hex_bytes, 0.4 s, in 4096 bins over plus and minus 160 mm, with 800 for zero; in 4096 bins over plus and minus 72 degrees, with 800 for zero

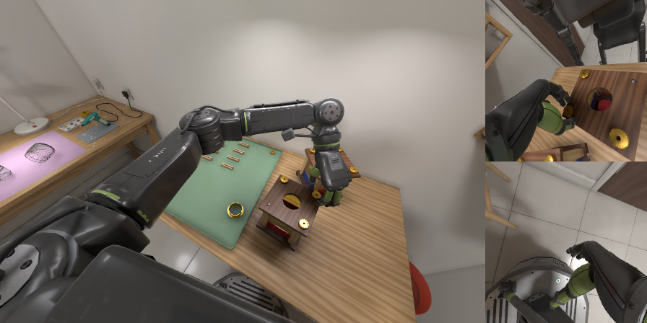R 266 979 -258, -37 77 52, 51 64 -57, 96, tips 15 -12 123, 21 106 124, 4 106 125, -13 107 122, -28 104 102. L 211 407 241, 0 100 -1, -28 1 96, 32, tips 15 -23 124, 24 -70 125, 6 -70 125, -10 -40 62, -22 -40 56. Base. Head 19 48. Camera 1423, 0 74 67, 100 0 0

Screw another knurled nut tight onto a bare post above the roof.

8008008008008008000008008008008008008008008008008008008008008008008048017FB7F17FE527AB380080080080080080080080080080180082A80280480C800800800800800
